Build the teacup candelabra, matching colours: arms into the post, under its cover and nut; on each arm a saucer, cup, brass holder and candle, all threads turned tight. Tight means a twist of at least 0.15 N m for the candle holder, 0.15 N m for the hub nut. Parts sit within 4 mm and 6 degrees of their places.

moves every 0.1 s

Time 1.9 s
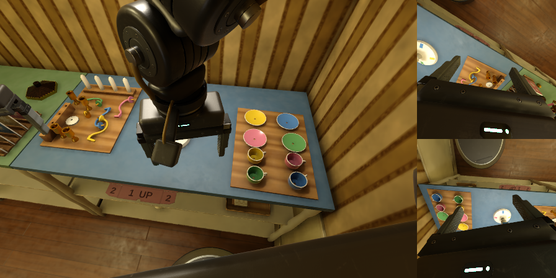C553 R490577297500600500401500485110e546492320 L382594324500600500401500485110e360509269

hold
B500500502
B500500507
B500500513
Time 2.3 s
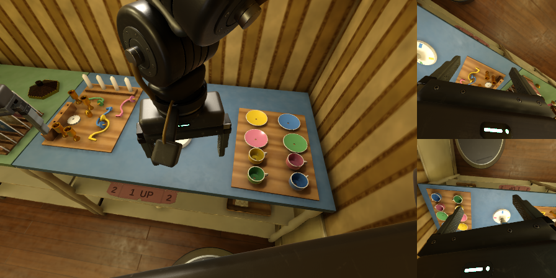C553 R490577297500600500401500485110e547492319 L382594324500600500401500485110e360509270

B500500520
L499500499 B500500527
B500500534
L499500499 B500500539
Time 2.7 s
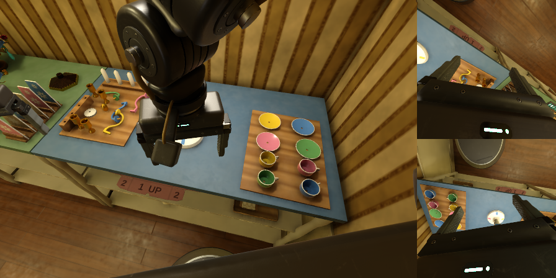C553 R490577297500600500401500485110e548492319 L382594324500600500401500485110e360509271

B500500545
B500500550
L500500499 B500500555
R499500499 B500500560
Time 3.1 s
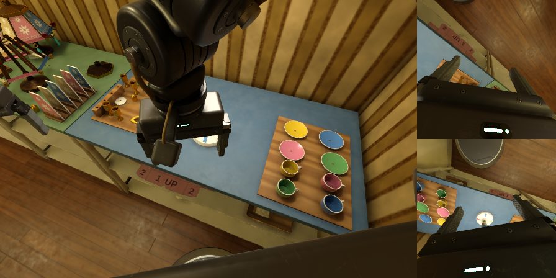C553 R490577297500600500401500485110e549492318 L382594324500600500401500485110e360509272

B500500565
B500500568
L499499499 B500500571
B500500575
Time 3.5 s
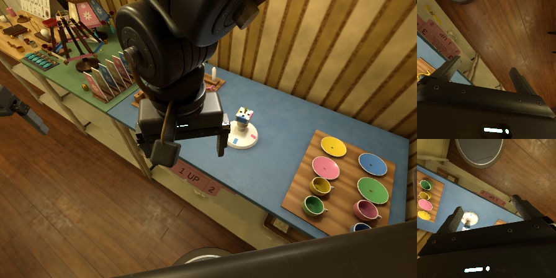C553 R490577297500600500401500485110e549492318 L382594324500600500401500485110e361509273

B500500580
B500500581
B500500582
B500500583
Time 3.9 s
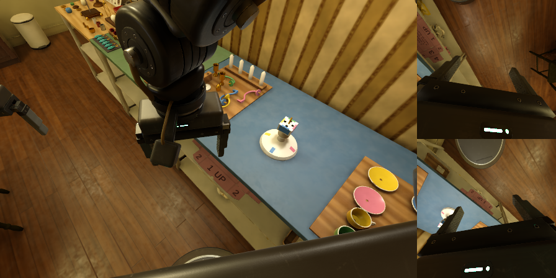C553 R490577297500600500401500485110e549492318 L382594324500600500401500485110e361509273

B500500583
B500500584
B500500584
B500500583
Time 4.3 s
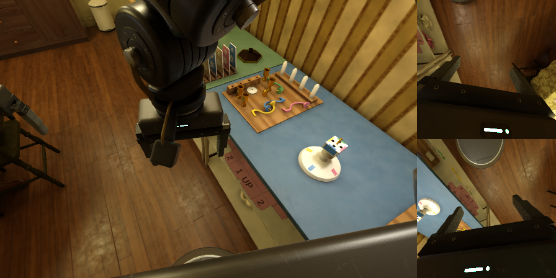C553 R490577297500600500401500485110e549492318 L382594324500600500401500485110e361509273

B500500581
B500500578
B500500576
B500500572
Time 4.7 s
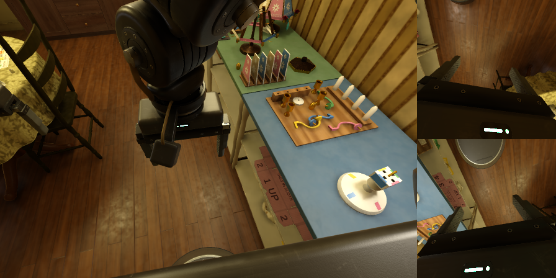C553 R490577297500600500401500485110e549492318 L382594324500600500401500485110e361509273

B500500568
L501500500 B500500565
B500500562
B500500556
